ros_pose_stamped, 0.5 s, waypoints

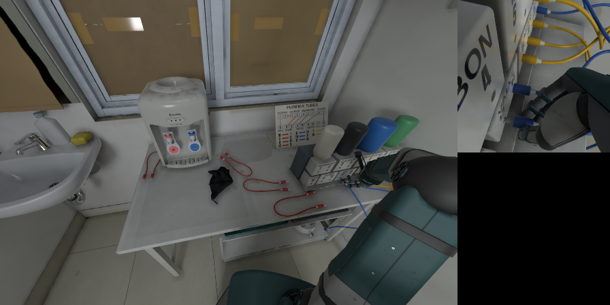R 591 -281 789, 36 39 -85, 19 -92 -34, 7, tips 13 34 125, 22 57 126, 3 56 126. Base. Camera 22 190 1397, 73 15 -66, 20 -98 0
pose: {position: {x: 0.5910, y: -0.2806, z: 0.7891}, orientation: {x: -0.959, y: -0.061, z: -0.201, w: 0.188}}
gripper: {position: 0.0074}
thumb: {thumb_x: 0.0132, thumb_y: 0.0339, thumb_z: 0.1248}
index: {index_x: 0.0218, index_y: 0.0570, index_z: 0.1263}
middle: {middle_x: 0.0035, middle_y: 0.0555, middle_z: 0.1262}
base: {forward: 0.0000, left: 0.0000, turn_left: 0.000}

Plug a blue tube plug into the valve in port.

pose: {position: {x: 0.5911, y: -0.2788, z: 0.7907}, orientation: {x: -0.955, y: -0.022, z: -0.221, w: 0.197}}
gripper: {position: 0.0000}
thumb: {thumb_x: 0.0151, thumb_y: 0.0426, thumb_z: 0.1229}
index: {index_x: 0.0208, index_y: 0.0505, index_z: 0.1243}
middle: {middle_x: 0.0038, middle_y: 0.0507, middle_z: 0.1239}
